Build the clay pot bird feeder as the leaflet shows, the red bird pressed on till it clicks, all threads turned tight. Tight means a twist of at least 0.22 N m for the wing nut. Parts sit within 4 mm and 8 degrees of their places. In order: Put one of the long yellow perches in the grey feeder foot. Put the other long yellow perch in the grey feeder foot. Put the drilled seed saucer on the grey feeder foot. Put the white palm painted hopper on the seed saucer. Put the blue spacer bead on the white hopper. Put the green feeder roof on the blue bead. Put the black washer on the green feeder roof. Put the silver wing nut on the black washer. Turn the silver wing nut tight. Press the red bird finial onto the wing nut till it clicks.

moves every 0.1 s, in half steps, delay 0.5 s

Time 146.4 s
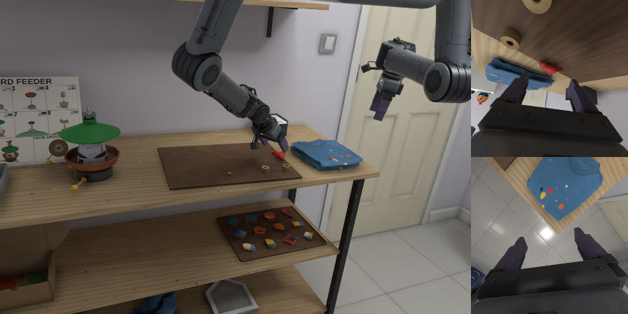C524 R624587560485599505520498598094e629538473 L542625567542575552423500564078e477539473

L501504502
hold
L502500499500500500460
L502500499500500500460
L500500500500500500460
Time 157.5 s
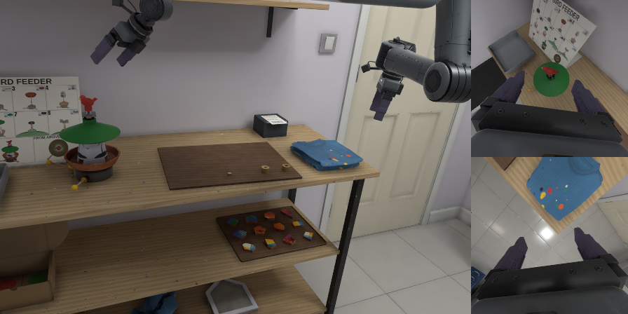C524 R624587560485599505520498598094e629538473 L408549519432571516540519590094e425462449

done
